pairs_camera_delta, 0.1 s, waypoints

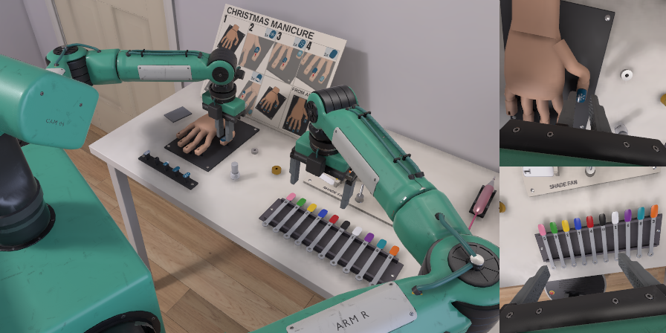R 146 49 923, -1 74 67, 81 40 -44, 110. L -69 -89 1208, -1 75 66, 80 40 -45, 21. Base. Camera 793, 0 -75 -67

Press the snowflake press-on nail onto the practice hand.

R: position x=+0 y=+0 z=+0 rotation rx=+0.2 ry=-0.1 rz=-0.5 | L: position x=+3 y=-3 z=-5 rotation rx=+0.0 ry=-0.3 rz=-0.1 | base forward=+0 left=+0 turn_left=+0.0
